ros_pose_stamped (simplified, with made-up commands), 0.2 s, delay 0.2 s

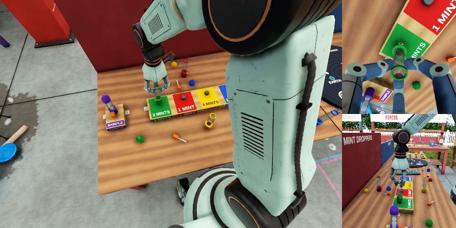R 446 155 155, 0 0 -100, -100 0 0, 19, tips 0 -17 145, 15 9 145, -16 9 145. Base. Head -14 62. Camera 34 194 685, 45 -11 -88, -24 -97 0
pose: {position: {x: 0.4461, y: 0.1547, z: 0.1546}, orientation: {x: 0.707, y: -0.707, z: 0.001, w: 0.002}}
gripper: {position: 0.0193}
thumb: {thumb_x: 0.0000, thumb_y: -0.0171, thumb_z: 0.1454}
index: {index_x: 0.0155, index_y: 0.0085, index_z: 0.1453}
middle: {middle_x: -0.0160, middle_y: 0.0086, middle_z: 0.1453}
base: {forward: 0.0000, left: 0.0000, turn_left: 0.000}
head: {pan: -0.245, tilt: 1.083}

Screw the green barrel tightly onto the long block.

pose: {position: {x: 0.4461, y: 0.1547, z: 0.1434}, orientation: {x: 0.717, y: -0.697, z: 0.003, w: 0.005}}
gripper: {position: 0.0048}
thumb: {thumb_x: 0.0000, thumb_y: 0.0047, thumb_z: 0.1334}
index: {index_x: -0.0099, index_y: -0.0089, index_z: 0.1263}
middle: {middle_x: 0.0110, middle_y: -0.0062, middle_z: 0.1257}
head: {pan: -0.242, tilt: 1.083}
